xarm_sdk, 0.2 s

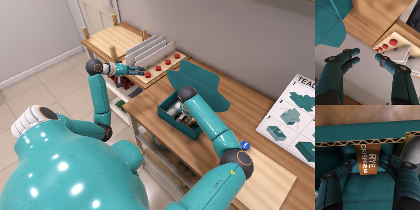R 533 -6 886, 26 1 -97, 0 100 1, 54, tips 0 -35 145, 12 37 146, -12 35 147. L 517 314 1030, 82 -24 -52, -5 88 -48, 36, tips 0 27 145, 12 -25 147, -12 -26 147. Base. Camera 35 -267 1646, 47 45 -76, 66 -75 -4
right.set_servo_cartesian([532.5, -6.2, 885.5, 179.2, 14.9, 179.9])
right.set_gripper_position(364)
right.move_thumb(0.0, -35.1, 145.4)
right.move_index(11.5, 37.0, 146.4)
right.move_middle(-11.5, 35.2, 146.6)
left.set_servo_cartesian([517.1, 314.5, 1029.9, -137.2, 45.1, -143.7])
left.set_gripper_position(240)
left.move_thumb(0.0, 27.0, 145.0)
left.move_index(11.5, -25.5, 146.8)
left.move_middle(-11.5, -26.1, 146.6)
base.move(0.0, 0.0, 0.0)

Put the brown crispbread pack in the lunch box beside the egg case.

right.set_servo_cartesian([532.6, -5.3, 905.5, 179.4, 15.0, 179.9])
right.set_gripper_position(372)
right.move_thumb(0.0, -36.1, 145.4)
right.move_index(11.5, 36.0, 146.4)
right.move_middle(-11.5, 35.1, 146.7)
left.set_servo_cartesian([517.1, 314.6, 1030.3, -137.2, 45.1, -143.7])
left.set_gripper_position(242)
left.move_thumb(0.0, 27.7, 145.0)
left.move_index(11.5, -25.5, 146.4)
left.move_middle(-11.5, -25.8, 146.5)
base.move(0.0, 0.1, 0.0)
